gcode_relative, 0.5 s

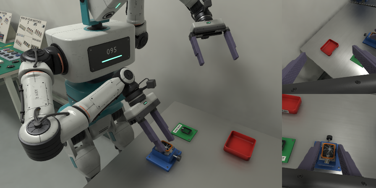R 462 -47 70, 68 8 -72, 12 -99 0, 48. L 458 272 279, 66 -41 -63, -59 -80 -10, 128. Base. Camera 726 -462 556, -58 63 -52, 73 68 1

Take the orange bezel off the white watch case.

T1 G91 G1 X0.0 Y0.0 Z0.0 A0.0 B0.0 C0.0 S0.2
